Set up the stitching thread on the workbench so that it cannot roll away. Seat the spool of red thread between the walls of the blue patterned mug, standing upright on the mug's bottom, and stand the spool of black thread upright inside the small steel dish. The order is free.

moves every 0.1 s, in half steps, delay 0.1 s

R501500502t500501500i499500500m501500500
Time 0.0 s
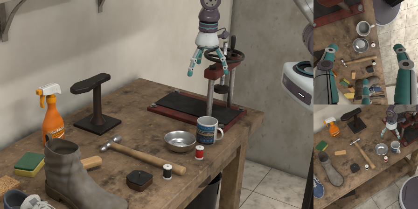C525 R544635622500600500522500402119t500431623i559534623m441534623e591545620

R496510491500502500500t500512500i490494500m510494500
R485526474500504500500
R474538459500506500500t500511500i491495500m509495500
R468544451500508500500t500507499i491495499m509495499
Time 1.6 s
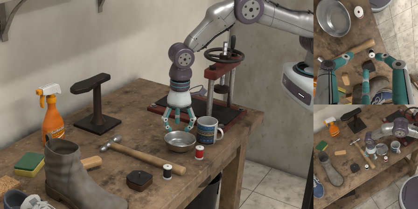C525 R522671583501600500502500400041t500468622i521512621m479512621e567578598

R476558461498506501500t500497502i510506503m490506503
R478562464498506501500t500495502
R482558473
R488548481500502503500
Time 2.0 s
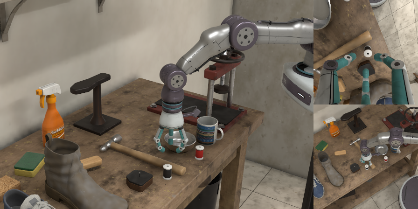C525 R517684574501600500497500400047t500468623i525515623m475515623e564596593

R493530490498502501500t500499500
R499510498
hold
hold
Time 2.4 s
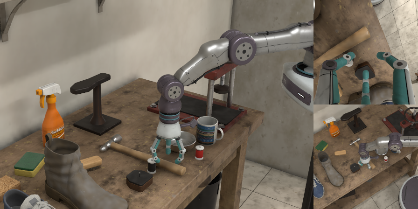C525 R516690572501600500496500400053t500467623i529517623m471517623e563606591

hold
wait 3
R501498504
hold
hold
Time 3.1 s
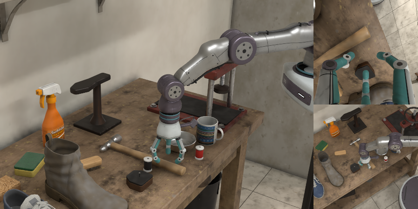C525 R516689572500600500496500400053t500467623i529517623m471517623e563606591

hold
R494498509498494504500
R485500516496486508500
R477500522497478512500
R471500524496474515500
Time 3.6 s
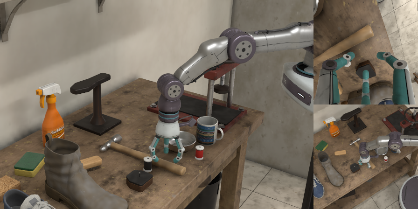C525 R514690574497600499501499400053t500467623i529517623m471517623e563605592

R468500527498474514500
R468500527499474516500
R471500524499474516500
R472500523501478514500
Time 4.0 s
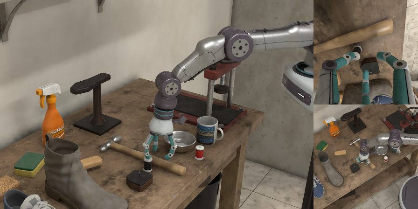C525 R507690579487599496521499402053t500467623i529517623m471517623e562605596

R477500520501482512500
R485500516502486509500
R493500510
R499498506500498503500
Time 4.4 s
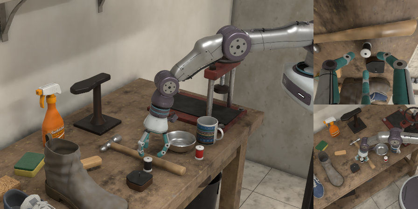C525 R501690582479598495534502406053t500467623i529517623m471517623e561605599

hold
hold
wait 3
R504500502
hold
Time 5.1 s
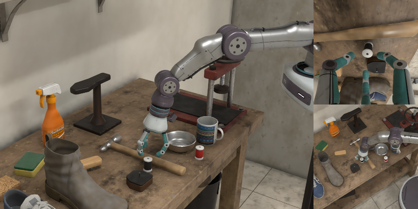C525 R501690582478597494535502406053t500467623i529517623m471517623e561605599

hold
hold
R502522503t500513500i489494500m511494500
R504546502
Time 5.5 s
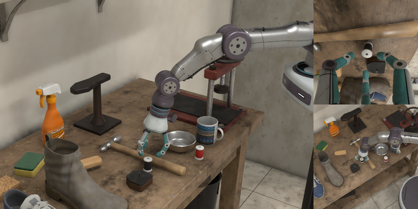C525 R501691582478597494535502406053t500467623i529517623m471517623e561605599

R504550502t500513500i489494500m511494500
R502542503t500512499i489493499m511493499
R502524503t500504498i496497498m504497498
Rt500508497i491495496m509495496
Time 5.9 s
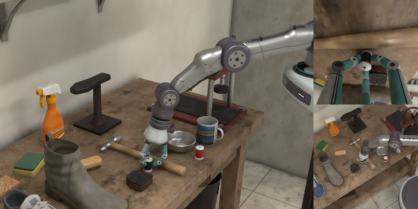C525 R502701582479598494535502406022t500483623i516509623m484509623e561615599

Rt500501500i499499500m501499500
Rt500505499i495497498m506497498
Rt500507497i491495496m509495496
Rt500509496i489494494m511494494
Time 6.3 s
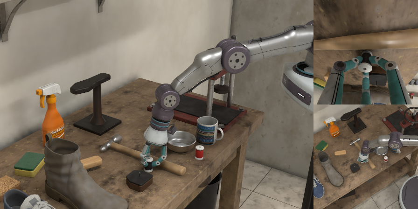C525 R502701582478597494535502406014t500486622i512507622m488507622e562616599

Ri490494495m511494494
hold
R502494503t500508496i490494495
R504466505m511494494
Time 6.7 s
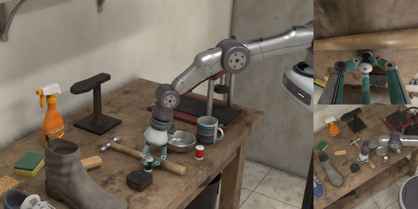C525 R502701582478597494535502406012t500487622i511506621m489507621e562616599

R507434510t500509496i489494494
R517414522500504500500
R528414537499506498500
R542440559500512497500
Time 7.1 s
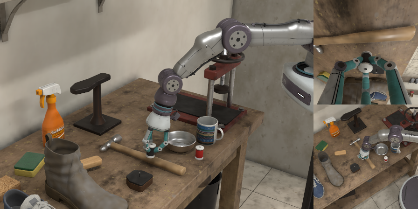C525 R504687585478597495533502406012t500488622i511506622m489507621e561600600

R554470579499516496500
R562490589501520494500
R562498593501520494500
R561502592501520494500
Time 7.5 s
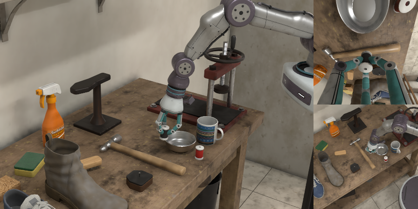C525 R515681602480598497521502402012t500488622i511506622m489507621e563583607

R558506587499520496500
R544522565500514497500
R524534539500508497500
R510526520
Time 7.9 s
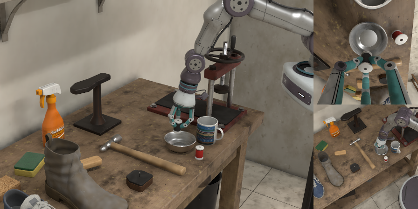C525 R525685617481598500510502401012t500488622i511506622m489507621e564578617

hold
R502500503
hold
R502500503
R502516503500500497500
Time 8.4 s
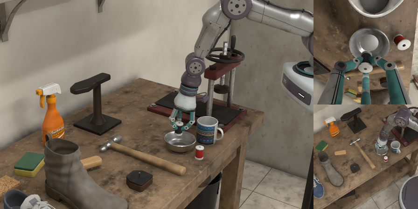C525 R526687618482598500509502400012t500488622i511506622m489507621e563580618

R504534505499500496500
R504546505499502496500
R505548504501502494500
R505538504501500494500
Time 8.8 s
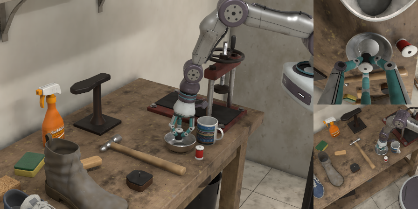C525 R526695619486599500508502400012t500488622i511506622m489507621e561586619

R504526502500500497500
R504514502
R501504502500500500500
R501500502
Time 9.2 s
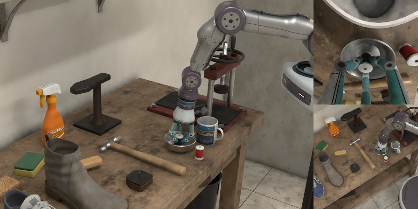C525 R527700619488599500508501400012t500488622i511506622m489506621e560592619

hold
Rt500507497i492496496m509495496
Rt500502499i497499499m503498499
R501498502t500499500i501501500m499501500
Rt500497500i503502500m497502500
Rt500495500i504502500m496502500
Rt500484500i513508500m486508500
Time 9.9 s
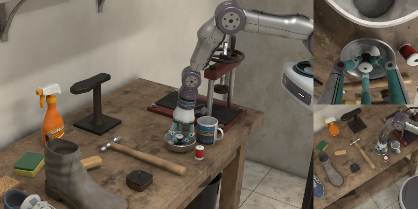C525 R526700619488599500508501400016t500486622i513507622m487507622e560592619

Rt500486501i512507501m488507501
hold
Rm496502501
hold
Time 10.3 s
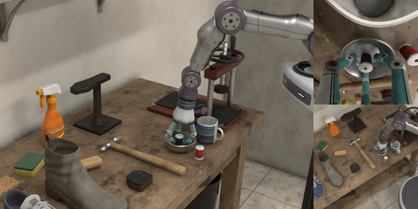C525 R526700619488599500508501400042t500472623i524514623m476514622e560592619

R501496502
R501494502
R502472503
R504446502
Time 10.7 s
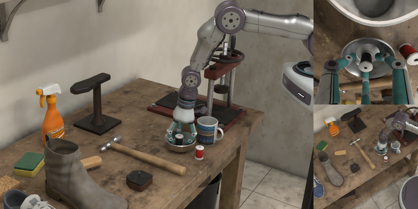C525 R526699619488599500508501400045t500471623i525515623m475515623e560592619

R519440488499496496500
R538450471500490490500
R553472458500486487500
R558494451500486487500
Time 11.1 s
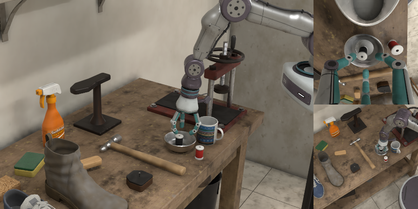C525 R531688616491600500512501401045t500471623i525515623m475515623e563581617

R552506459500488487500
R540506470500490490500
R524502485
R509500496
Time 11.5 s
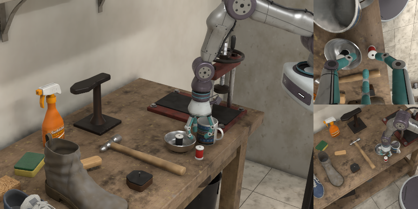C525 R542688607499600500521500402045t500471623i525515623m475515623e564578610

hold
hold
Rt500504500i506503500m494503500
Rt500511503i514508500m486508500
Rt500520496
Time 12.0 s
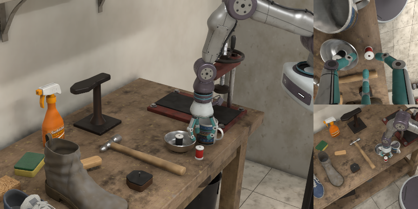C525 R543688606500600500521500402046t500471623i526515623m474515623e565578610

Rt500527487
Rt500529482
Rt500523483
Rt500518486
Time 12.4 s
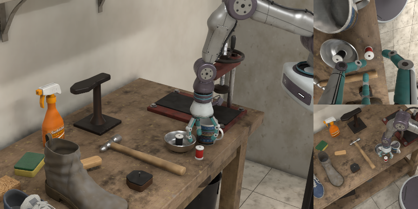C525 R543688606500600500521500402047t500499614i539522623m461522623e565578610

Rt500515487
hold
Rt500505492
Rt500501496
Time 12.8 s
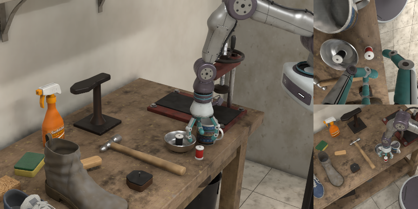C525 R543688606500600500521500402060t500520598i539523623m461523623e565578610

Rt500500496
R501502502t500500496
R501516502
R503532500
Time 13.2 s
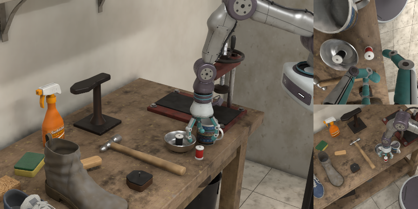C525 R542689606500600500521500402061t500521591i539523623m461523623e564578610

R503536500
R501530502
R501518502
Rt500500501
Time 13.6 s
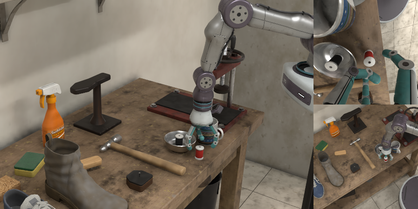C525 R543696606500600500521500402061t500521590i539523623m461523623e562584609

hold
Rt500500501
hold
Rt500502504i497498502m503498502
Rt500506511i488493507m511494506
Rt500506516i481489508m520488508
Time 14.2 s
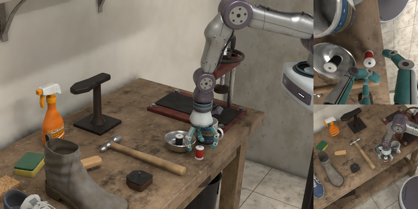C525 R543696606500600500521500402061t500522592i539523623m461523623e562585609

Rt500504513i477487506m522488506
Rt500501508m518490502
Rt500501502i489494500m510494500
Ri494497499
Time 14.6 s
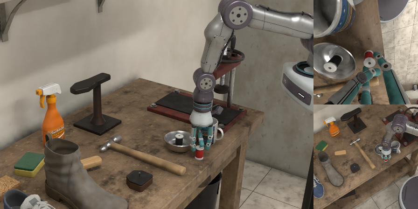C525 R543696606500600500521500402036t500527609i520512632m480512631e562585609

Ri493496499m504497500
Ri492495498
Rt500496503i495497499m509495498
Rt500494501i496498499m510494498
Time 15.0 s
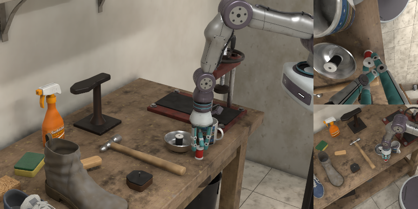C525 R543696606500600500521500402034t500528609i517510632m480512632e562585609

Rt500494501i497499499
Rt500493500i495497499m507496498
Rt500493499i493496499m506497499
Rt500497496i492495498m505498499
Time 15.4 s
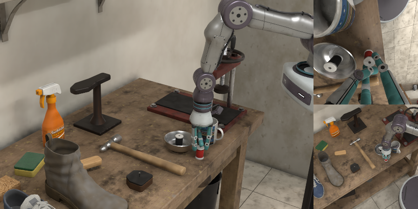C525 R543696606500600500521500402030t500522610i520511632m483510632e562585609

Rt500501491m504498499
Rt500504488i493495498m506497499
hold
hold
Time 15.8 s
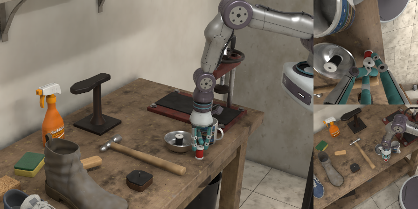C525 R543696606500600500521500402029t500520602i518510632m481511632e562585609

R502470503t500500498
R502440503t500500498
R502418503t500500498
R503410508t500501497
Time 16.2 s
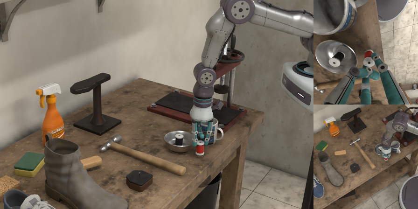C525 R543690606500600500521500402029t500522596i518510632m481511632e564579609

R509416528t500501497m506497499
R515430554499502498500t500501497i493496498
R523456578499506498500
R528480591499506498500
